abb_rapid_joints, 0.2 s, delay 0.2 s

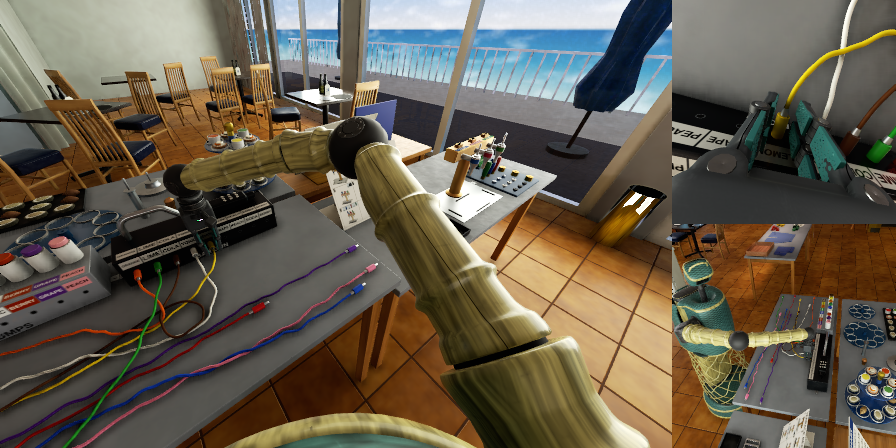R joints 107 -3 65 71 -65 -72 42, 785 245 884, -1 0 -100, -41 91 0, 26. Torso joints 566. Base. Camera 135 -19 1427, 76 -18 -62, -22 -97 0
MoveAbsJ [106.7,-2.6,64.9,71.5,-64.6,-72.4,42.2], vmax, fine, tool0;
g_MoveTo 26.3;
Set_torso [566.2];
Set_base [0.0,0.0,0.0];

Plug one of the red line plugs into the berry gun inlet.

MoveAbsJ [111.1,0.7,64.7,80.2,-63.3,-70.9,55.5], vmax, fine, tool0;
Set_base [0.1,0.0,0.0];
